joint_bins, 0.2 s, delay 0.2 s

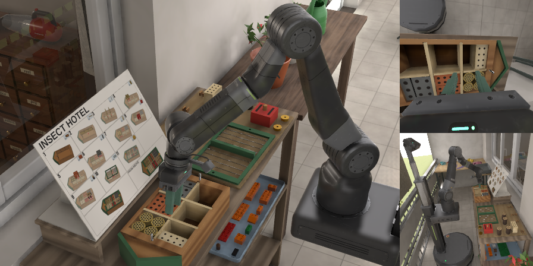R joints -42 35 91 13 46 29, 450 310 972, 1 23 -97, -7 97 23, 42. Torso joints 492. Base. Camera -94 1282 1995, 35 -74 -58, -90 -43 0

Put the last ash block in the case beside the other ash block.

147 126 131 127 132 90 117 128 128 128 128
